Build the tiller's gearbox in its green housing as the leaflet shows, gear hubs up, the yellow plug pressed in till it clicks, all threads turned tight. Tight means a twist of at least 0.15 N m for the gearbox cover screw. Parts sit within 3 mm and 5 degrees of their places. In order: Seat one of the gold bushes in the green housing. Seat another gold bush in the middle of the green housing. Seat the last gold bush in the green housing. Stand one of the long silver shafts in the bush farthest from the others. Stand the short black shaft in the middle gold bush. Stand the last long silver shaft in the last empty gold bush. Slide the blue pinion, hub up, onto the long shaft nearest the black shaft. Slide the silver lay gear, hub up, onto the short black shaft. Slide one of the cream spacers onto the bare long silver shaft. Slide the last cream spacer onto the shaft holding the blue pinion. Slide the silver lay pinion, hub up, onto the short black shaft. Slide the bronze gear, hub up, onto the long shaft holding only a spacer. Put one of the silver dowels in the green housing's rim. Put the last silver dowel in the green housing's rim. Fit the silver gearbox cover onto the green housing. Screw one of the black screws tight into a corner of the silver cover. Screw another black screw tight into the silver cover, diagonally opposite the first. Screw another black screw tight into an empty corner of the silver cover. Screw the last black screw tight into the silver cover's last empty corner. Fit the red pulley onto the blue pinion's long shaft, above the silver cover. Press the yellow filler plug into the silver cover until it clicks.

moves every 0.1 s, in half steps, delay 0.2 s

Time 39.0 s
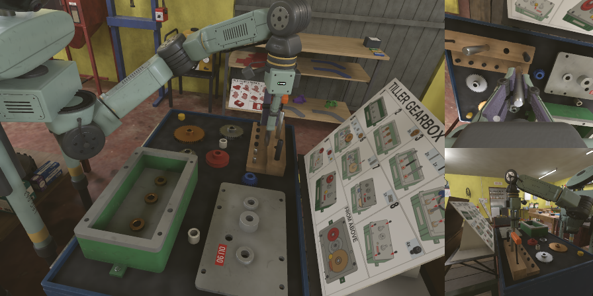C536 R534584399501600500500500400013e470559452

R415484429e498490492
R415484429e511502487
R415486427
R417486427
R417486429e517496469
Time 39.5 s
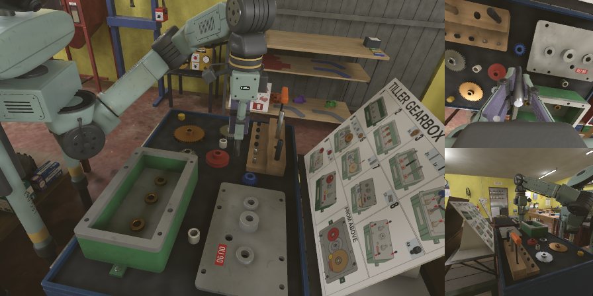C536 R510580379501600500500500400013e468555450

R418486431e519498464
R418490431e513488462
R415494429e513486455
R417504429e518494452
R420516430e526506448
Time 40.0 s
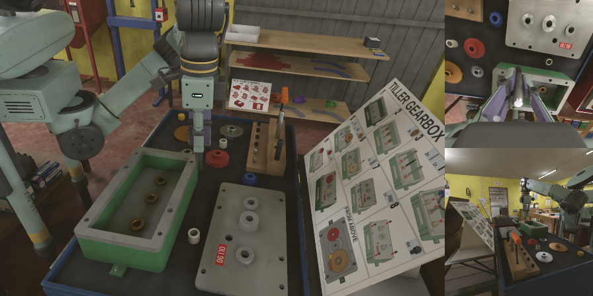C536 R491577363500600500500500400013e471553442

R428534438e538524449
R433552443e539530452
R447554454e538536455
R457544464e531532461
R471530475
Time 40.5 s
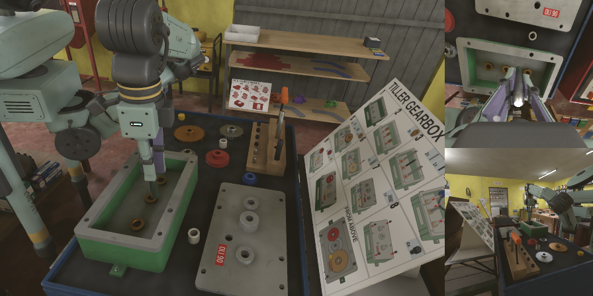C536 R470585344501600501500501400013e480557427

R481518484
R490508492
hold
hold
hold
